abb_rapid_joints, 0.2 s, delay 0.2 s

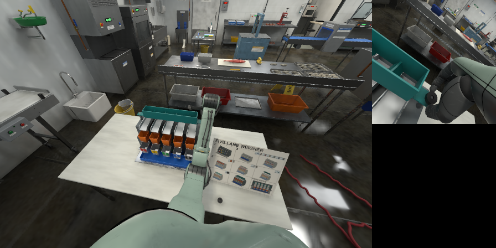R joints 49 38 99 2 -101 -3, 538 -479 315, 0 0 -100, 71 -70 0, 18, tips 15 30 149, 25 79 150, 9 54 84, -13 51 75. Torso joints 659. Base. Head -33 45. Camera 98 -45 881, 59 -39 -71, -55 -83 0
MoveAbsJ [48.7,38.3,99.4,2.5,-100.7,-2.8], vmax, fine, tool0;
g_MoveTo 17.9;
Set_thumb [14.9,29.6,148.7];
Set_index [25.0,79.0,150.0];
Set_middle [8.6,54.1,84.2];
Set_ring [-13.4,50.9,74.9];
Set_torso [658.5];
Set_base [0.0,0.0,0.0];
Set_head [-33.5,45.1];

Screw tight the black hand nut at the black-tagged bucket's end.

g_MoveTo 0.0;
Set_thumb [6.7,45.1,148.2];
Set_index [35.3,64.0,148.4];
Set_middle [8.6,54.1,83.4];
Set_ring [-13.4,50.9,75.0];
Set_base [0.1,0.0,0.0];
Set_head [-33.7,45.1];
